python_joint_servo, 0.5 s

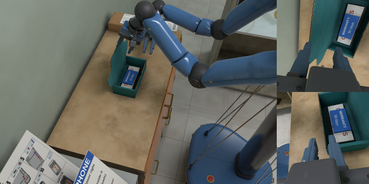R joints 9 25 76 56 -103 -85, 585 -112 113, 2 82 -57, 100 -2 0, 24. L joints -21 40 89 -7 -107 -73, 659 16 237, 39 -3 -92, -92 1 -39, 44. Torso joints 761. Base. Camera 379 818 1040, 16 -58 -80, -96 -27 1
right.servo_j([0.156, 0.443, 1.331, 0.986, -1.796, -1.478])
right.gripper.move(0.024)
left.servo_j([-0.374, 0.696, 1.559, -0.124, -1.872, -1.275])
left.gripper.move(0.044)
torso.move(0.761)
base.move(0.000, 0.000, 0.000)

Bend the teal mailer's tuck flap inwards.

right.servo_j([0.156, 0.443, 1.332, 0.984, -1.796, -1.479])
left.servo_j([-0.359, 0.789, 1.397, -0.119, -1.845, -1.284])
